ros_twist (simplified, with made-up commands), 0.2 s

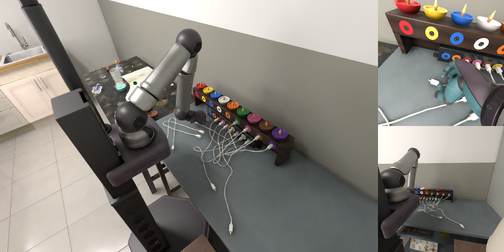R 441 181 22, 7 44 -89, 99 -17 0, 8, tips 17 31 107, 18 63 108, 7 44 74, -10 40 66, -21 39 59. Base. Camera -40 -634 801, 35 67 -65, 82 -55 -13

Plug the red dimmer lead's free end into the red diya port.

twist: {linear: {x: 0.003, y: 0.010, z: -0.007}, angular: {x: 0.00, y: 0.00, z: 0.00}}
gripper: {position: 0.008}
thumb: {thumb_x: 0.000, thumb_y: 0.000, thumb_z: 0.000}
index: {index_x: 0.000, index_y: 0.000, index_z: 0.000}
middle: {middle_x: 0.000, middle_y: 0.000, middle_z: 0.000}
ring: {ring_x: 0.000, ring_y: 0.000, ring_z: 0.000}
little: {little_x: 0.000, little_y: 0.000, little_z: 0.000}
cmd_vel: {linear: {x: 0.000, y: 0.000}, angular: {z: 0.00}}
